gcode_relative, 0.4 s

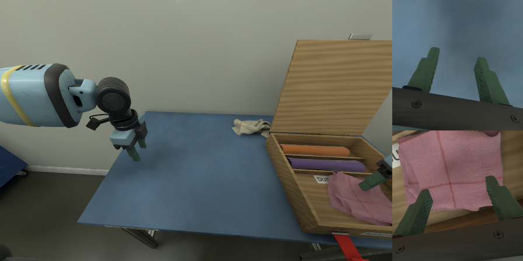R 419 -505 78, -1 -1 -100, -10 -100 1, 69. L 477 226 95, 0 0 -100, 100 0 0, 46. Base. Head 5 42. Camera 207 7 450, 74 6 -67, 9 -100 0

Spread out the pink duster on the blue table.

T1 G91 G1 X-9.0 Y12.7 Z-6.1 A0.0 B0.0 C-1.9 S52.5
